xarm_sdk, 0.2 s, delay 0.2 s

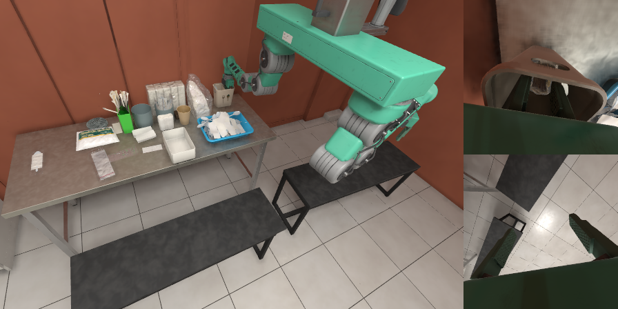R 444 -158 348, 7 7 -100, 73 -68 0, 104. L 91 812 81, 0 1 -100, -9 -100 -1, 29. Base. Camera -650 -526 988, 38 59 -71, 89 -46 9
right.set_servo_cartesian([443.9, -158.5, 348.3, 179.8, -5.7, 47.0])
right.set_gripper_position(850)
left.set_servo_cartesian([90.7, 812.2, 81.3, -179.6, 0.0, -4.9])
left.set_gripper_position(239)
base.move(0.0, 0.0, 0.0)

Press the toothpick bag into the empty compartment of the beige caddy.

left.set_servo_cartesian([90.9, 812.2, 77.8, -179.5, 0.0, -5.1])
left.set_gripper_position(230)
